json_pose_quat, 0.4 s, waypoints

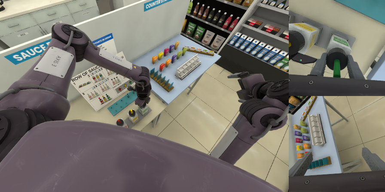R 494 -290 1191, 64 0 -77, -58 -65 -49, 110. L 414 127 917, 0 0 -100, 97 -22 0, 42. Base. Camera 119 21 1576, 47 16 -87, 31 -95 0
{"right": {"position": [0.494, -0.290, 1.191], "rotation": [0.143, -0.854, 0.391, -0.311], "gripper": 0.110}, "left": {"position": [0.414, 0.127, 0.917], "rotation": [0.000, 0.782, 0.623, 0.001], "gripper": 0.042}, "base": [0.000, 0.000, 0.000]}

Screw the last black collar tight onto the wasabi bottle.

{"right": {"position": [0.494, -0.290, 1.192]}, "left": {"position": [0.414, 0.127, 0.916], "rotation": [0.000, 0.955, 0.296, 0.001], "gripper": 0.038}}
